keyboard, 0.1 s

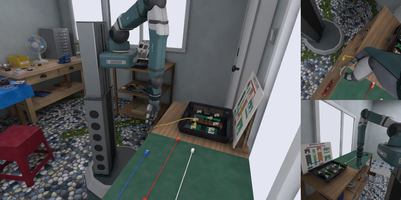R 2 515 823, -30 80 -52, 41 60 68, 16, tips 15 25 124, 15 69 126, 6 43 74. Base. Camera 1358, 1 42 91, 100 -2 0

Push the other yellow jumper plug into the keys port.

-
